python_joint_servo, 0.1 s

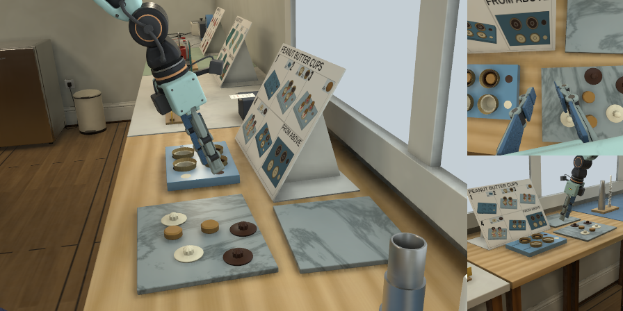R joints -17 17 -27 121 20 26 -19, 512 -52 106, 32 -3 -95, -8 -100 0, 45. Torso joints 321. Camera 149 -833 436, 44 82 -36, 87 -49 -5
arm.servo_j([-0.301, 0.302, -0.468, 2.113, 0.344, 0.450, -0.328])
arm.gripper.move(0.045)
torso.move(0.321)

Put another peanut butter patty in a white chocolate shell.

arm.servo_j([-0.200, 0.278, -0.468, 2.169, 0.371, 0.427, -0.412])
